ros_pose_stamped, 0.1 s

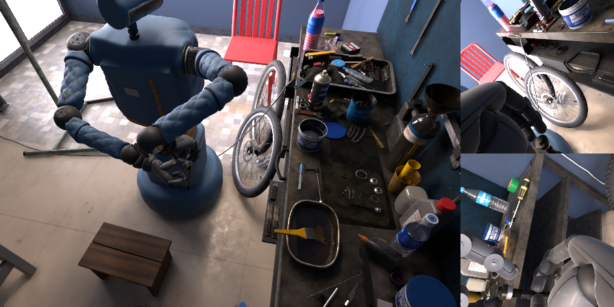R 504 311 85, -42 90 4, 81 40 -44, 0, tips 18 36 107, 24 52 109, 6 45 63, -14 43 56. L 507 308 135, 0 0 -100, 94 -34 0, 24, tips 17 -27 123, 25 -67 125, 6 -67 124, -13 -40 66. Camera 1057 563 876, -63 -13 -76, -20 98 0
right_pose: {position: {x: 0.5043, y: 0.3113, z: 0.0846}, orientation: {x: -0.495, y: -0.487, z: -0.239, w: 0.679}}
right_gripper: {position: 0.0000}
right_thumb: {thumb_x: 0.0176, thumb_y: 0.0362, thumb_z: 0.1075}
right_index: {index_x: 0.0244, index_y: 0.0523, index_z: 0.1086}
right_middle: {middle_x: 0.0056, middle_y: 0.0450, middle_z: 0.0634}
right_ring: {ring_x: -0.0136, ring_y: 0.0430, ring_z: 0.0564}
left_pose: {position: {x: 0.5069, y: 0.3077, z: 0.1354}, orientation: {x: 0.817, y: 0.576, z: -0.002, w: 0.000}}
left_gripper: {position: 0.0239}
left_thumb: {thumb_x: 0.0168, thumb_y: -0.0267, thumb_z: 0.1235}
left_index: {index_x: 0.0253, index_y: -0.0671, index_z: 0.1247}
left_middle: {middle_x: 0.0056, middle_y: -0.0672, middle_z: 0.1242}
left_ring: {ring_x: -0.0131, ring_y: -0.0401, ring_z: 0.0663}

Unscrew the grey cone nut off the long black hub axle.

right_pose: {position: {x: 0.5044, y: 0.3108, z: 0.0851}, orientation: {x: -0.495, y: -0.487, z: -0.240, w: 0.679}}
right_thumb: {thumb_x: 0.0237, thumb_y: 0.0514, thumb_z: 0.1014}
right_index: {index_x: 0.0234, index_y: 0.0333, index_z: 0.0896}
right_ring: {ring_x: -0.0135, ring_y: 0.0431, ring_z: 0.0564}
left_pose: {position: {x: 0.5070, y: 0.3069, z: 0.1355}, orientation: {x: 0.816, y: 0.578, z: -0.001, w: 0.000}}
left_gripper: {position: 0.0194}
left_thumb: {thumb_x: 0.0168, thumb_y: -0.0307, thumb_z: 0.1235}
left_index: {index_x: 0.0254, index_y: -0.0621, index_z: 0.1247}
left_middle: {middle_x: 0.0056, middle_y: -0.0632, middle_z: 0.1242}
left_ring: {ring_x: -0.0133, ring_y: -0.0400, ring_z: 0.0656}
